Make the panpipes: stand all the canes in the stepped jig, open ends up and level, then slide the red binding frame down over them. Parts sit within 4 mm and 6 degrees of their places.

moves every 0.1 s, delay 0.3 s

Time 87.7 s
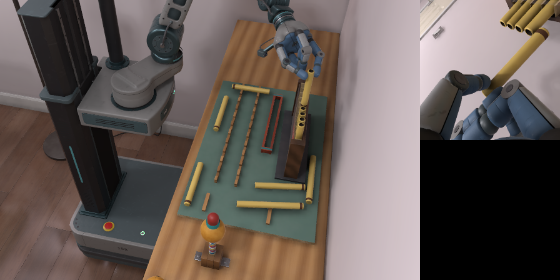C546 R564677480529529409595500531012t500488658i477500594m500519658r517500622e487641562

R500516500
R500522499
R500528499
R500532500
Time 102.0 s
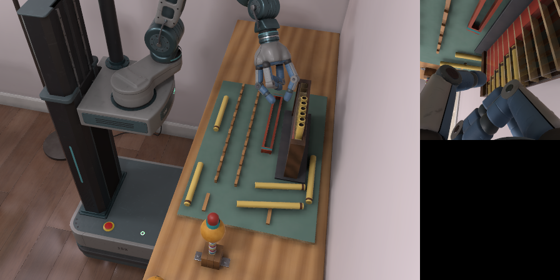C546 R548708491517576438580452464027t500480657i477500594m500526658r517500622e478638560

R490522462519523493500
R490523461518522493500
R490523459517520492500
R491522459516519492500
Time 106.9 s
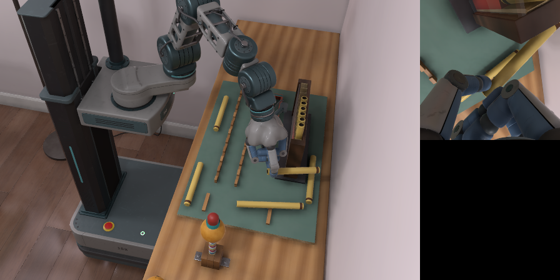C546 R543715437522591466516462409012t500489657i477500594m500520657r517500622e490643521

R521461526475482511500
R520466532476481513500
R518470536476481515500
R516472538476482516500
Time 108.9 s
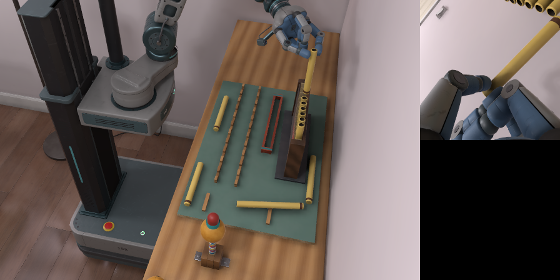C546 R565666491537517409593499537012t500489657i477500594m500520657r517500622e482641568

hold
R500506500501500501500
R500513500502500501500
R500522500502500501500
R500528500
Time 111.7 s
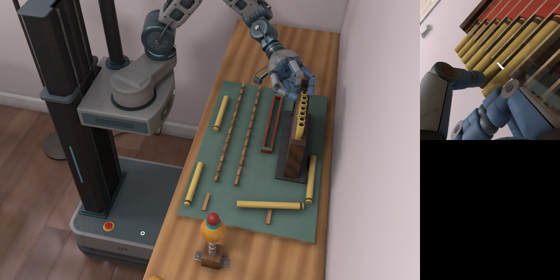C546 R566703491536520409593500537032t500477655i477500594m500528656r517500622e496650568

hold
hold
hold
R499496502
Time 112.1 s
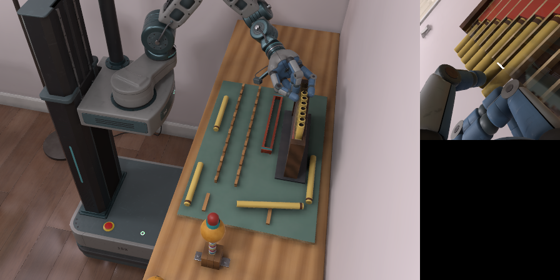C546 R566703491536520409593500537027t500480658i477500594m500526657r517500622e496650568

R497489505
R495478509500500498500
R490472509501501495500
R475479497504504495500
R460492483506507497500
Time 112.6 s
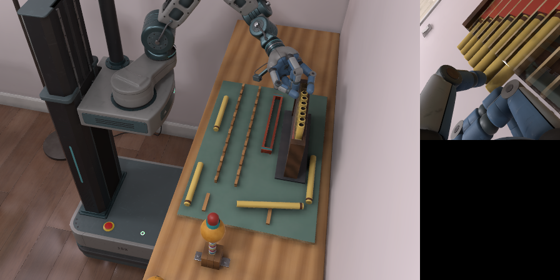C546 R565700493536520409593499537027t500480658i477500594m500526657r517500622e495649569

R454510472507510500500e479493493
R454524469507511503500
R454532469508511505500
R455535469509511506500
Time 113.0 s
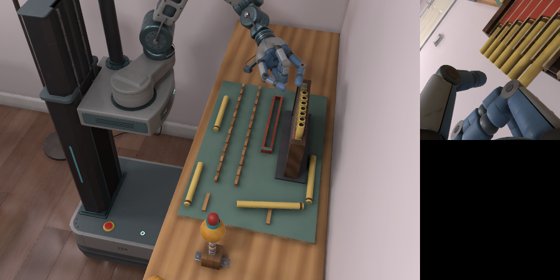C546 R553694489531523408595492530027t500480658i477500594m500526657r517500622e484643569

R454536471509511505500
R454536473509512505500
R453535474509512504500
R452535475510512503500
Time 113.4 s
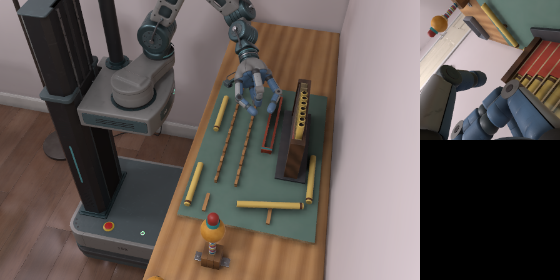C546 R533708476515536408599496514027t500480658i477500594m500526657r517500622e482642564

R451536478510513501500
R452535480510513500500
R455531483509512499500
R460527487508511499500
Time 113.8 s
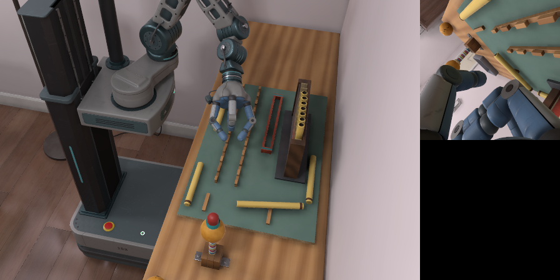C546 R509725464495550413600500494027t500480658i477500594m500526657r517500622e484642553

R472519491506508499500
R484512495504505499500
R492505498
hold
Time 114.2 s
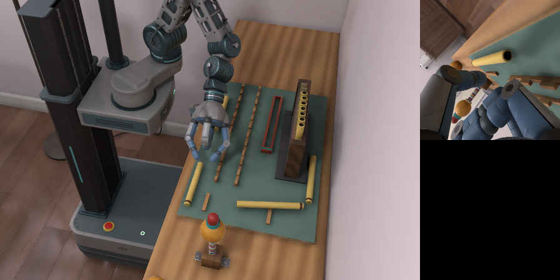C546 R494736459483558421598501480027t500480658i477500594m500526657r517500622e485643546

hold
hold
R501506500e503505499
R501512500e507507495
R500514500e509508493
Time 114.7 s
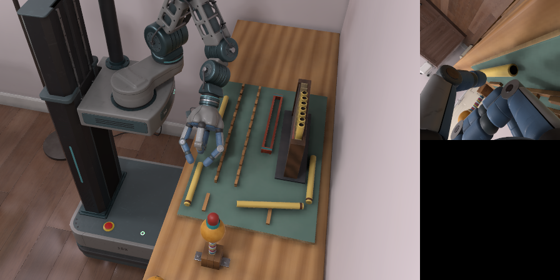C546 R491738458481560422597500477027t500480658i477500594m500526657r517500622e484643543

R500513500e509506493
R500512500e508506494
R500510500e507506495
R500506500e504503498
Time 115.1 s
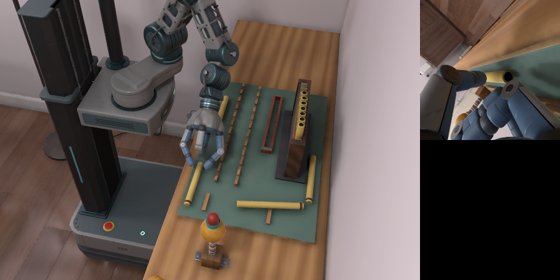C546 R491742458481560422597500477027t500480658i477500594m500526657r517500622e487645541

Re500501499
hold
hold
Rt500508500m500492500
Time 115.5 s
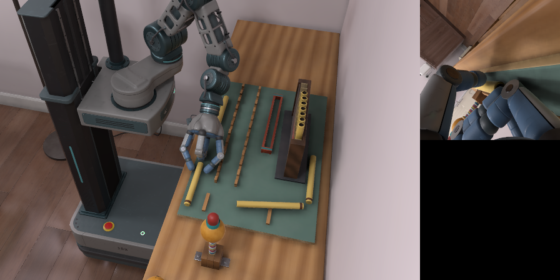C546 R491746458481560422597500477027t500480658i477500594m500526657r517500622e489648539

hold
Rt500507500
hold
Rt500504499m500495500
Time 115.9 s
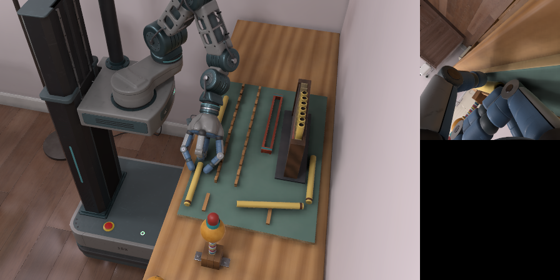C546 R491746458481560422597500477021t500483658i477500594m500523657r517500622e489648539

Rt500505498m500493499
Rt500506497m500491498
Rt500507497m500490497
Rt500508496m500488495
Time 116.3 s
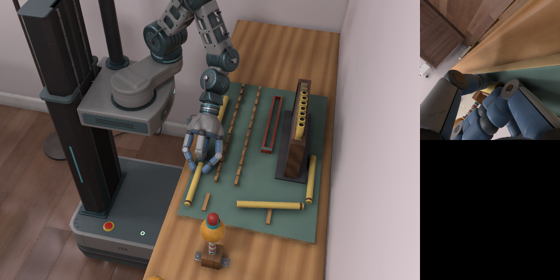C546 R491746458481560422597500477014t500487658i477500594m500520658r517500622e489648539

Rt500508495m500487493
hold
hold
hold
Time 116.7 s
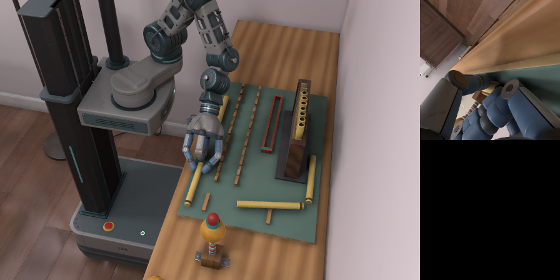C546 R491746458482560422597500477012t500488658i477500594m500519659r517500622e489648539

R500495500
R500489501
R506482502499504495500
R514477503499509489500
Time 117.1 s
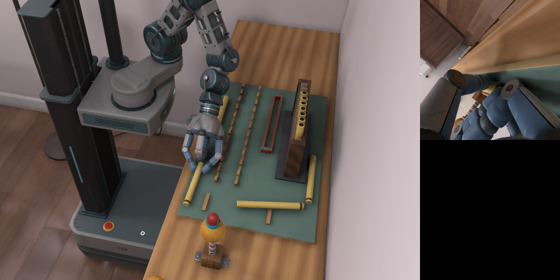C546 R491746458481560422597500477012t500488657i477500594m500519658r517500622e489647540

R524472505499513482500
R530469508500516476500
R534469511500518473500
R536470512501518473500
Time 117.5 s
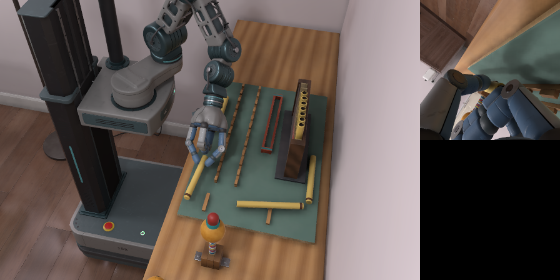C546 R496736460482562424593486466012t500488657i477500594m500519658r517500622e485643546

R536470513502518473500
R534468514503518472500
R533468516504519472500
R533468517505519473500
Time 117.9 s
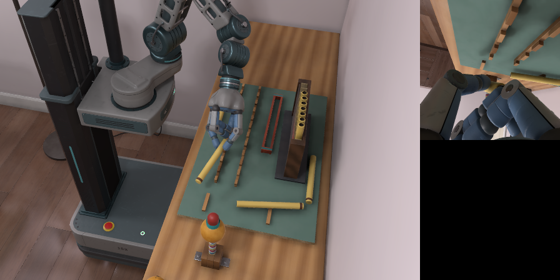C546 R509725464487568428573457446012t500488657i477500594m500519658r517500622e481641551

R533467518507518474500
R532465519507517474500
R532464520508517474500
R531463520509517474500
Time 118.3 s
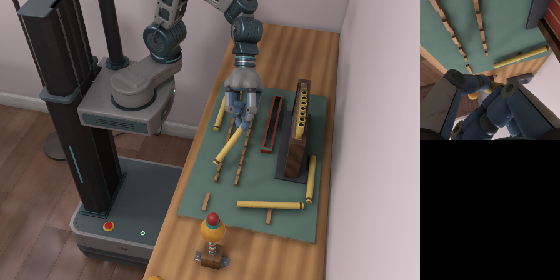C546 R524712472498576435533439428012t500488657i477500594m500519658r517500622e477639556

R531462521510517475500
R530461522511517476500
R530461523512516477500
R530460523512515477500
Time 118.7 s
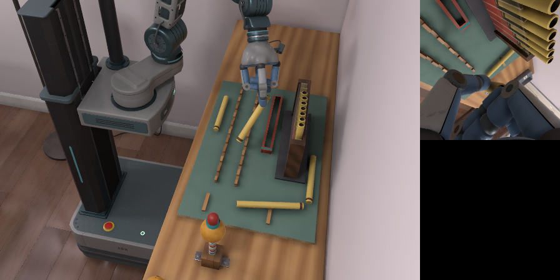C546 R539694482514582445486447417012t500488657i477500594m500519658r517500622e474637558

R531459523513514477500
R532459522513513478500
R533465515511512481500
R533473509509510484500e517504495
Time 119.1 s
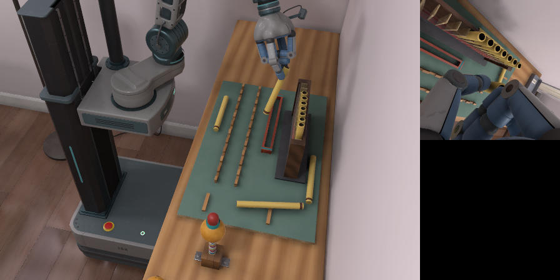C546 R551679492529584454456469416012t500488657i477500594m500519658r517500622e474637558

R527484502506507489500e515504495
R518492497502504494500
R510497496500501497500
R503500498500500499500
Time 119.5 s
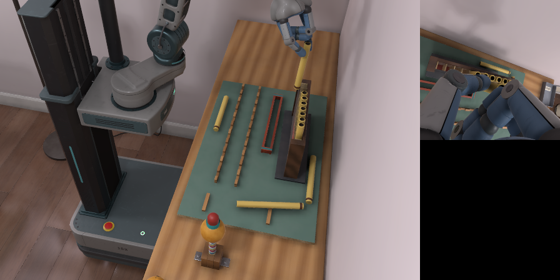C546 R566665498543581461437497423012t500488657i477500594m500519658r517500622e481638556

hold
hold
hold
R500501499499500500500
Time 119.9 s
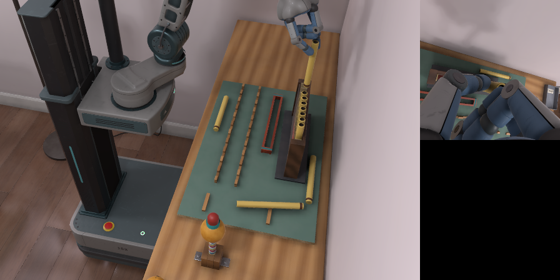C546 R568665497545580461435499424012t500488657i477500594m500519658r517500622e482639555

R500503499498500500500
R500507499498500501500
R500512499
R500520500
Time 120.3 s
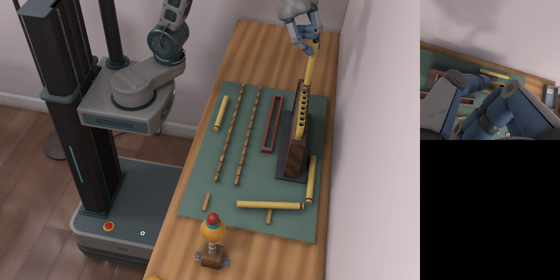C546 R568666497545580460436498423012t500488657i477500594m500519658r517500622e482638555

R500525500
R500523500
R500518500
R500515501500502499500
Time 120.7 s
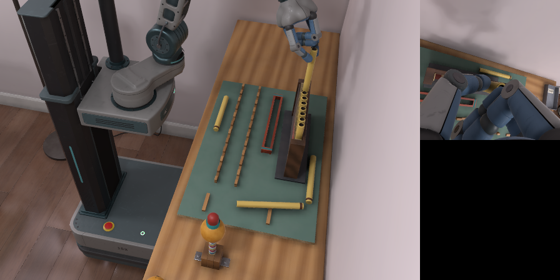C546 R568673497544580459436496424012t500488657i477500594m500519658r517500622e479638557

R500515501500506499500
R501518501500512500500
R502521501500517501500
R503523501500520500500
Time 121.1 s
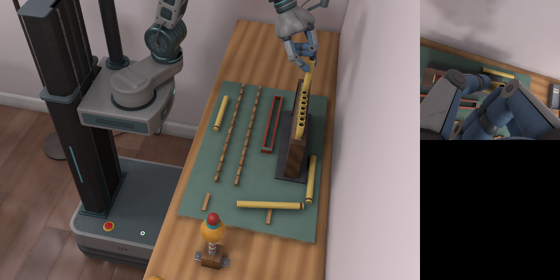C546 R568680497544579458434497425012t500488657i477500594m500519658r517500622e478638558

R503523501499520500500
R502523501499520500500
R502524501500519500500
R502526500500512500500
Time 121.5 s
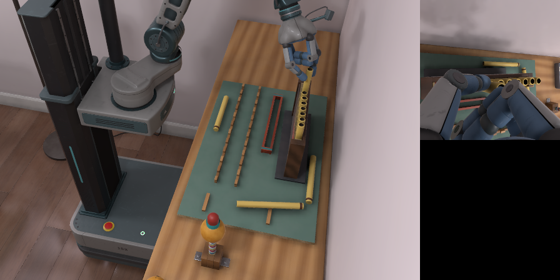C546 R569689497532580449418497444012t500488657i477500594m500519658r517500622e484640559

R501527500
R499523500t500500501m500498499
R500516500500500500500m500497498
R500508500t500501501m500496497
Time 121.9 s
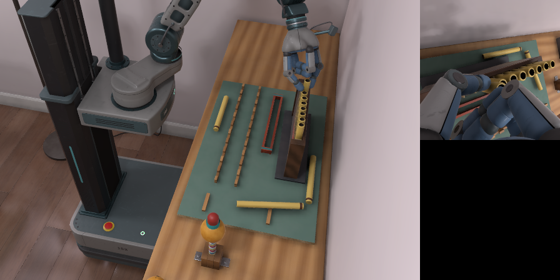C546 R569699497520579443407497463012t500488657i477500594m500519658r517500622e494645560

R500503500t500503500m500493496
Rt500505499m500491496
Rt500506497m500490496
hold
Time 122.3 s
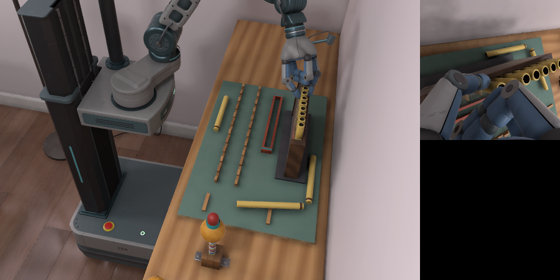C546 R569705497520579442407497463014t500487659i477500594m500520658r517500622e494646560

Rt500489498m500508499
hold
Rt500489498
Rt500493500m500506500
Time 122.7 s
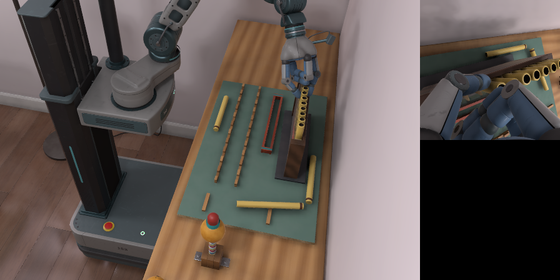C546 R569705497520579443407497463013t500487659i477500594m500519658r517500622e494646560

Rt500500501m500501501
Rt500503501
Rt500505500
Rt500503500m500499500
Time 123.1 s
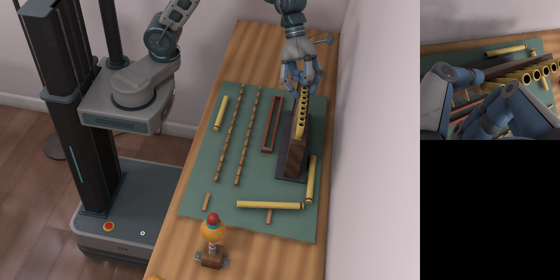C546 R569705497520579443407497463034t500475657i477500594m500528657r517500622e494646560

hold
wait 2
R500495500
R500488501500501500500
R499478504500500501500
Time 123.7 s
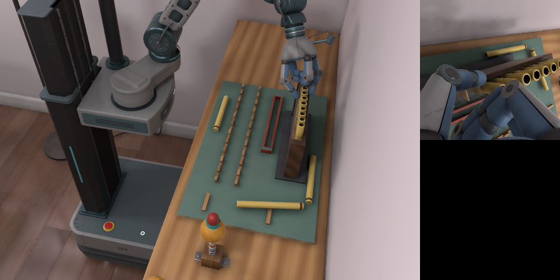C546 R569705497520579443407497463028t500480658i477500594m500527657r517500622e494646560

R496473510500496503500
R490481520498488510500
R483495528496480519500
R478510529495477524500
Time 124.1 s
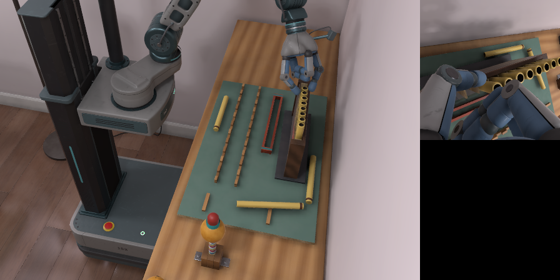C546 R569700498520579442407496463028t500480658i477500594m500527657r517500622e494645560

R475519525495477527500
R473523521495477528500
R472525520496477528500
R472526519496477528500
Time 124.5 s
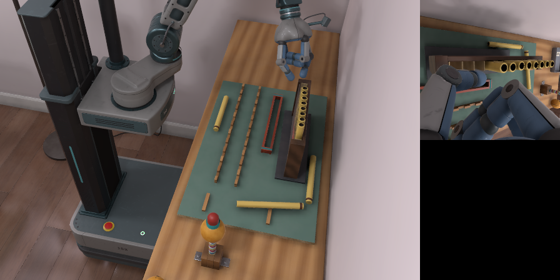C546 R562697508516581443422474442028t500480658i477500594m500527657r517500622e490643564

R472525517496477528500
R472525516497477529500e498504513
R471524516498477529500
R471523516498477528500
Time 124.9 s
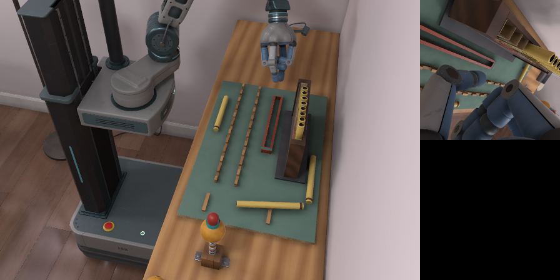C546 R549708517502580440469443424028t500480658i477500594m500527657r517500622e487642570

R473523514498477528500
R473522513499477529500
R473522513499478529500
R473521513500478529500
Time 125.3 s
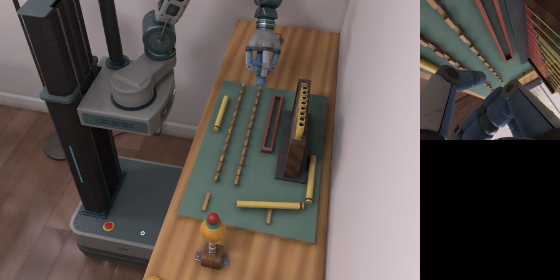C546 R536718523491575435521437425028t500480658i477500594m500527657r517500622e485643575

R473520513500478528500
R474520512500477528500
R475520511501478528500
R478518510501480526500
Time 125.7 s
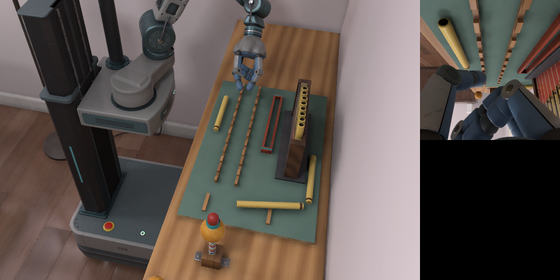C546 R525727529483568429567455441028t500480658i477500594m500527657r517500622e485645580

R482517508501483522500
R488512506501488516500
R493508503502492510500
R497504501
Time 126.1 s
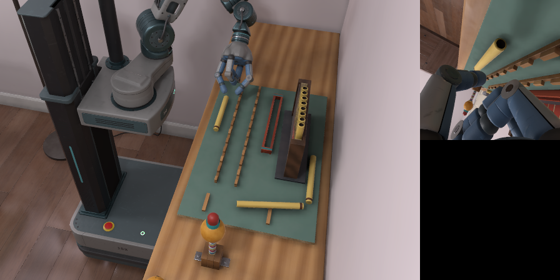C546 R515734532481562424592484464028t500480658i477500594m500527657r517500622e485646584

hold
hold
R501500500500500500500
hold
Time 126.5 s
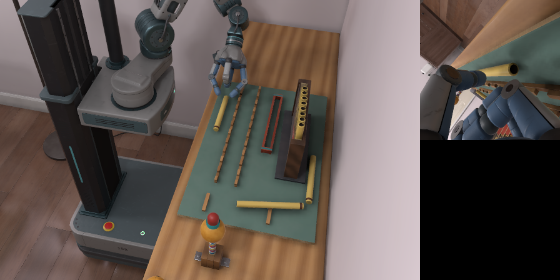C546 R512738534482560422597500477028t500480658i477500594m500527657r517500622e485647586

R500503500
R500509499
R500513499
R500514500
R500513500
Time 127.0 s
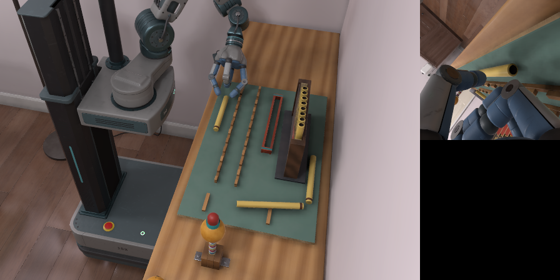C546 R512739534482560422597500477028t500480658i477500594m500527657r517500622e486647586

R500511500
R500507500
R500504500
R500501500
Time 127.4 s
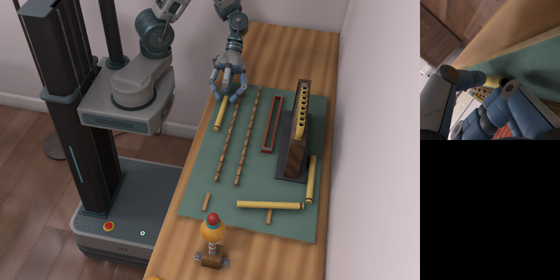C546 R512744534482560422597500477028t500480658i477500594m500527657r517500622e489650587

Rm500500501
Rm500501501
Rt500509500m500499501
Rm500492501
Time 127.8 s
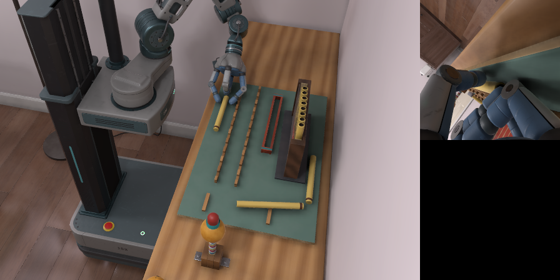C546 R512746534482560422597500477027t500480658i477500594m500526657r517500622e490651588

hold
Rm500492500
Rm500492498
Rt500503498m500490496
Rt500504497m500489494
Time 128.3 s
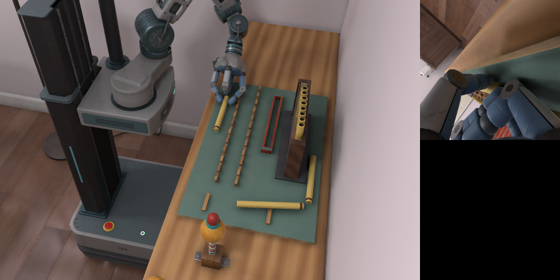C546 R512746534482560422597500477015t500487658i477500594m500521659r517500622e490651588

Rt500506496m500488494
Rt500508496m500490494
Rt500510496m500490494
hold
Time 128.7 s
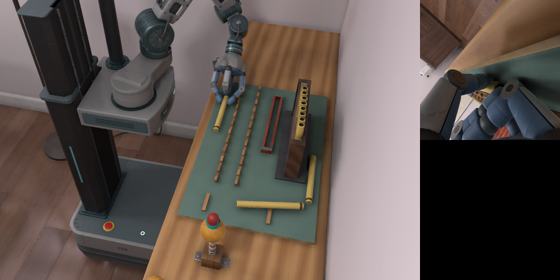C546 R512746534482560422597500477013t500486658i477500594m500518658r517500622e490651588

hold
R501497499501501499500
R502494499503502497500
R504488497506505492500
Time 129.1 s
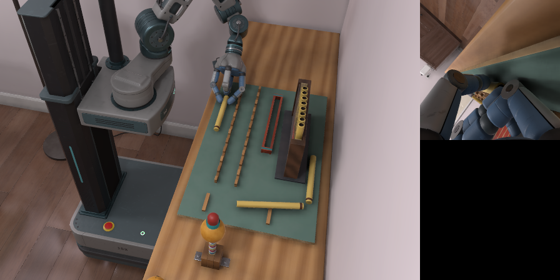C546 R512746534482560422597500477012t500488658i477500594m500520658r517500622e490651588

R507484495508508487500
R511481492508513481500
R515481489506519476500
R516484488503523473500
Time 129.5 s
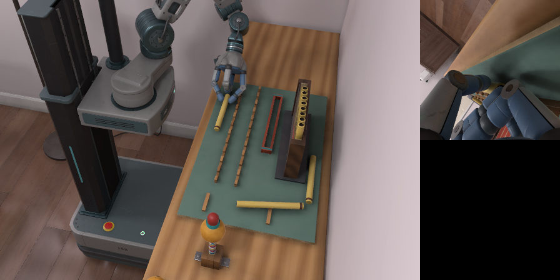C546 R513743534483566427596494472012t500489657i477500594m500520658r517500622e484645582

R515486487500524473500
R515485486497525474500
R515481485494526474500
R516470484493525474500
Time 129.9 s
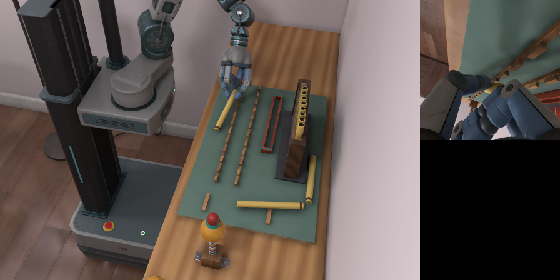C546 R519736529489576436576465446012t500489657i477500594m500520658r517500622e478641576

R516459483494523474500
R519456484498523474500
R524459485502523474500e496498494
R529460486506521474500e498499492
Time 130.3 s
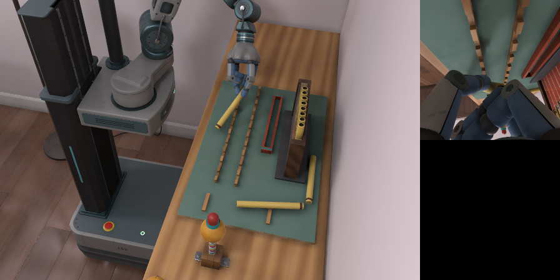C546 R526725523494575434534439428012t500489657i477500594m500520658r517500622e476640574

R530460487509519474500
R531458486511518474500
R532456487512516475500
R532452487513513476500
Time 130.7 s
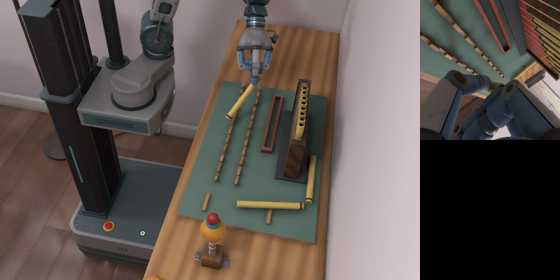C546 R535710518501578437490438422012t500489657i477500594m500520658r517500622e475639571

R532450487513510476500
R533448486512508477500
R532448485510506479500
R530453483508504482500
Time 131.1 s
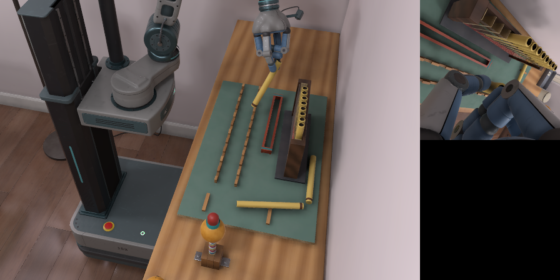C546 R549691513517585450452463420012t500489657i477500594m500520658r517500622e476638565

R526461483506503486500
R519474485503502491500
R513486489501500495500
R506494494500500497500
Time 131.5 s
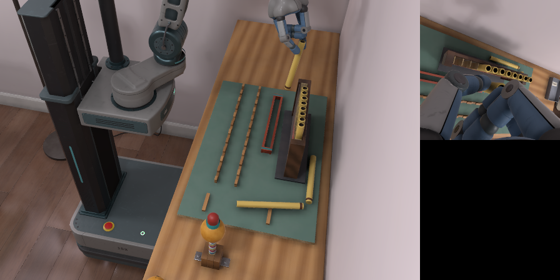C546 R563670507539583461437492422012t500489657i477500594m500520658r517500622e480638558

hold
hold
hold
hold
